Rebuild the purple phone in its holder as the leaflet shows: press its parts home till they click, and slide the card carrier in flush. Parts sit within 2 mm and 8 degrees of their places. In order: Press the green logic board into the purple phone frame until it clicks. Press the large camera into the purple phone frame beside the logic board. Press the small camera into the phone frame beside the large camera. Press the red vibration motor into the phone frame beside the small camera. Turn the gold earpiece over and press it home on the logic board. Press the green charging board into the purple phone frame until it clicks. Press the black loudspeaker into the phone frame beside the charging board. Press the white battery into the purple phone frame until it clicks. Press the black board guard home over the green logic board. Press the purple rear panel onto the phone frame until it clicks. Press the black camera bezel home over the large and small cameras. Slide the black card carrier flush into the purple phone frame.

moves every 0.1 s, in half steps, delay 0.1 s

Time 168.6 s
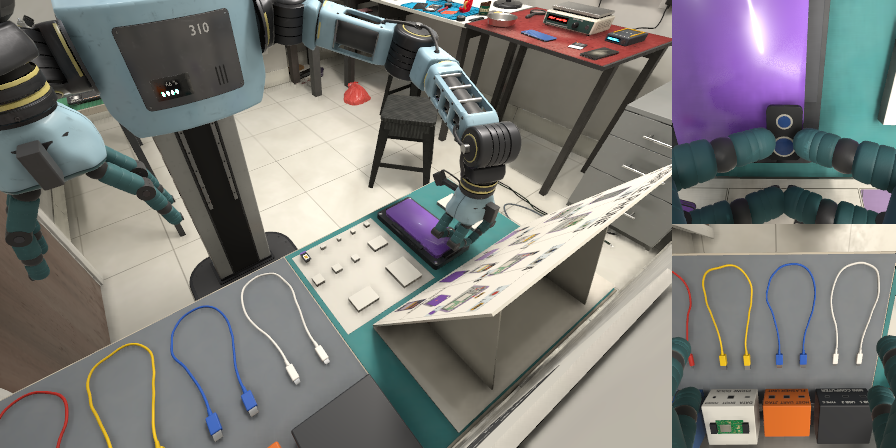C546 R434564307500600500583500556112t519434631i519566631m481566631r481434631e359522321 L557629357502600497583500556008t519512609i519488609m481494607r481506607e534562431

L498506502
L498508500
L498510500
L498514502
L498520502
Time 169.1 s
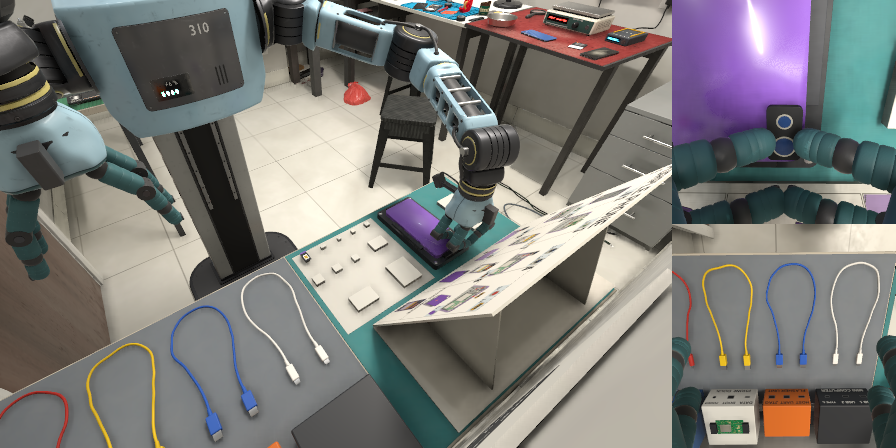C546 R434564307500600500583500556112t519434631i519566631m481566631r481434631e359522321 L557630357502600497583500556008t519512609i519488609m481494607r481506607e534563431

L500526502
L500526502
hold
L500514502
L500504502
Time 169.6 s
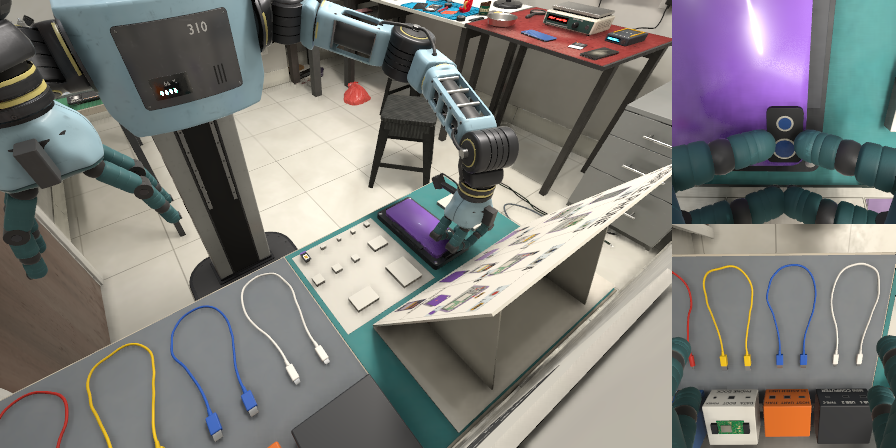C546 R433564307500600500583500556112t519434631i519566631m481566631r481434631e360522321 L557631357502600497583500556009t519513607i519488607m481494607r481506607e533563430

L500498502
L500496502t500496499i500507498m500503498r500497498
Lt500499499i500502499m500501499r500499499
Lt500501499i500499499m500499500r500501500
Lt500503499i500497499m500497500r500503500
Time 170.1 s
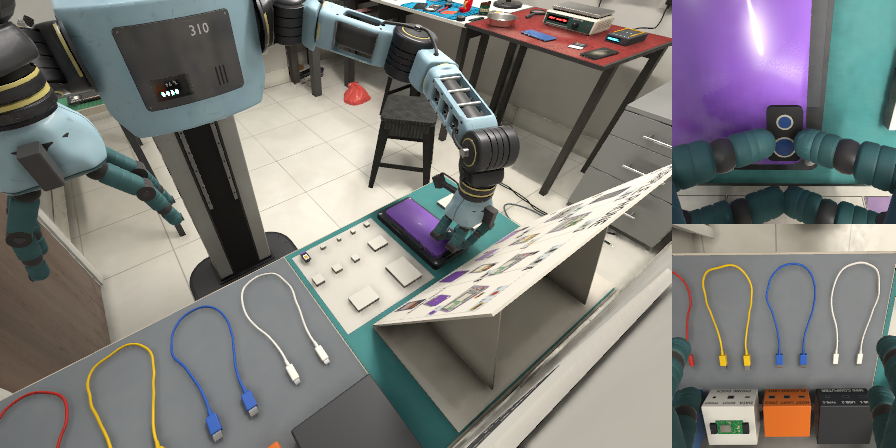C546 R434564307500600500583500556112t519434631i519566631m481566631r481434631e359522321 L557631357502600497583500556009t519513608i519488608m481494607r481506607e534563431

hold
L498496502t500501500i500499500m500494500r500506500
Lt500500501i500500501m500494501r500506501
L498494502i500500501
L498492502m500497501r500503501e501492494
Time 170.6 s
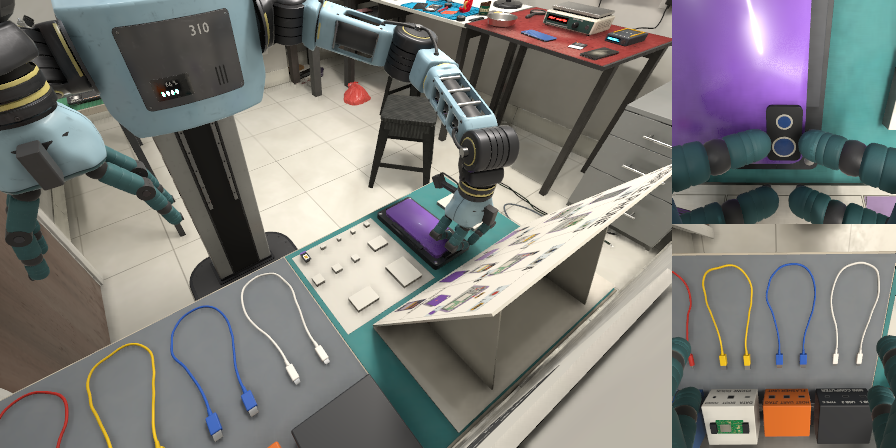C546 R434564307500600500583500556112t519434631i519566631m481566631r481434631e359522321 L557630357502600497583500556013t519515608i519486608m481487608r481513608e534563431

L498488500m500498501
L500486500
L500488502
hold
L498496502
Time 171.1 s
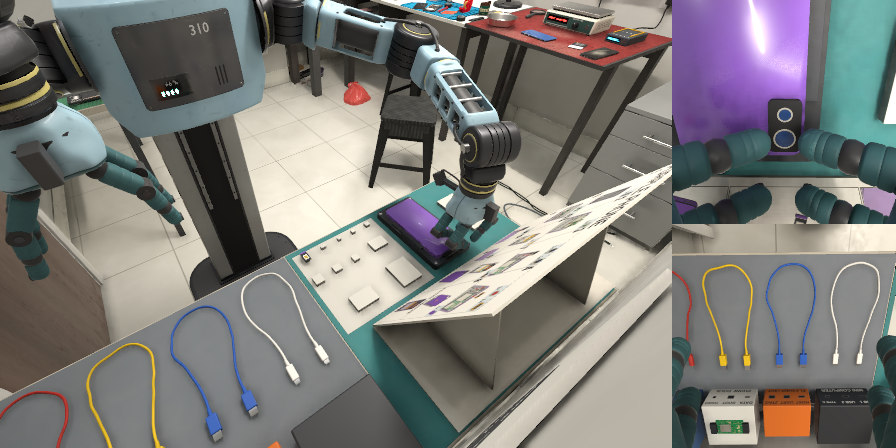C546 R434564307500600500583500556112t519434631i519566631m481566631r481434631e359521321 L557628357502600497583500556013t519515609i519485609m481485609r481514608e534561431

hold
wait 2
L492494501
L484488501498500498500
L464486500496500497500
L443486499494500497500
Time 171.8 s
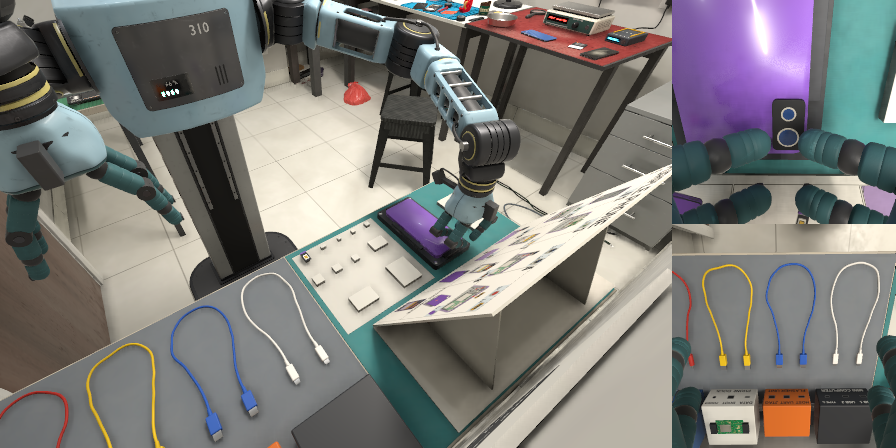C546 R434564307500600500583500556112t519434631i519566631m481566631r481434631e359522321 L555627356503600497583500556013t519515609i519485609m481485609r481514608e535561433

L418490494494500497500
L400490491494500497500
L386492491492500497500
L378494490492500497500
L372496491492500497500
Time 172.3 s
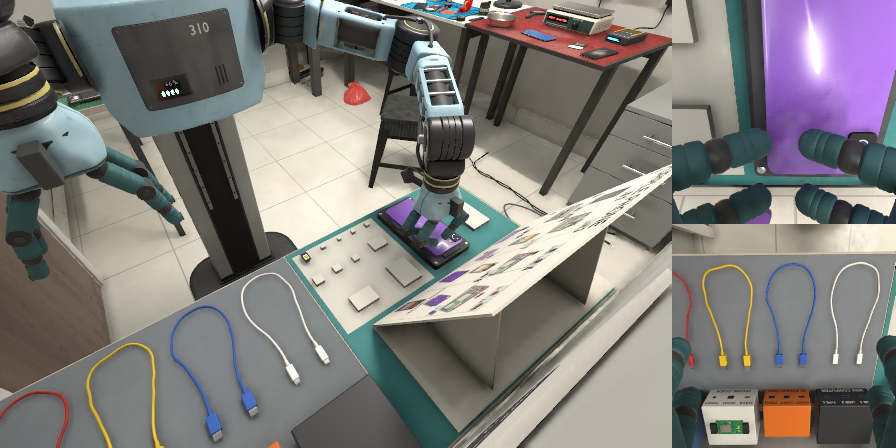C546 R434564307500600500583500556112t519434631i519566631m481566631r481434631e359522321 L537625355506599492583499556013t519515609i519485609m481485609r481514608e535561435

L370498490494502497500
L370500490494502497500e490508466
L372500491492500497500e487508459
L372502491492500497500
L374504491492500497500
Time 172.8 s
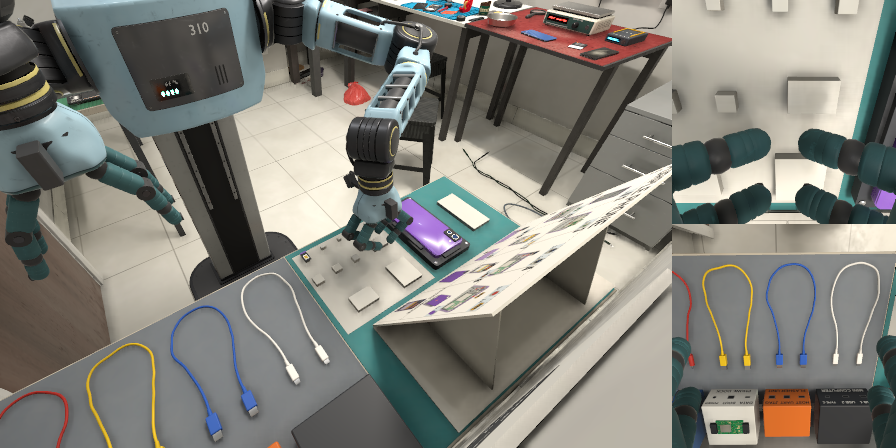C546 R434564307500600500583500556112t519434631i519566631m481566631r481434631e359521321 L510625352510599487583499556013t519515609i519485609m481485609r481514608e533563429

L376506491492500497500
L384508491492500497500
L398510493492500497500
L418514494494500497500
L444518497e474530473
